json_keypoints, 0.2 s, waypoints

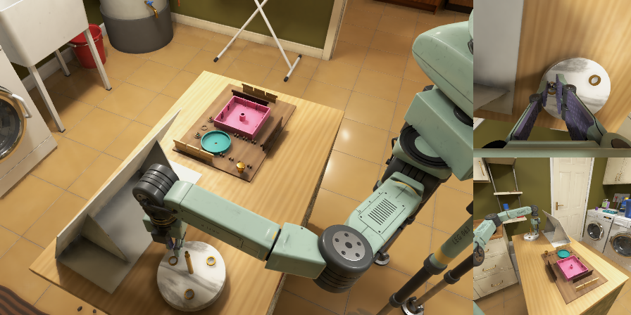R 823 -47 77, 0 -1 -100, -86 52 0, 13. Base. Camera 792 363 861, -19 -62 -76, -96 29 0
{"arm": {"points": [823.2, -46.5, 197.3, 837.0, -55.8, 77.3, 808.4, -38.6, 77.3]}, "base": [0.0, 0.0, 0.000]}

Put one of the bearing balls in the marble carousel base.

{"arm": {"points": [835.0, -28.3, 195.9, 845.3, -34.0, 75.9, 824.5, -22.3, 75.9]}, "base": [-0.2, -0.1, 0.000]}
